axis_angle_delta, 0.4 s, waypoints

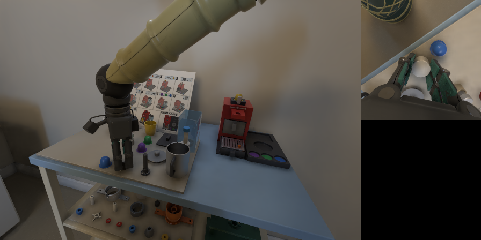R 643 4 36, 1 -1 -100, 79 61 0, 37. Camera 279 -238 341, 91 18 -38, 22 -97 7

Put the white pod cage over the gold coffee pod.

position: 0.5 -0.5 4.2; rotation: 0.02 -0.03 1.00 1.0; gripper: 2.8
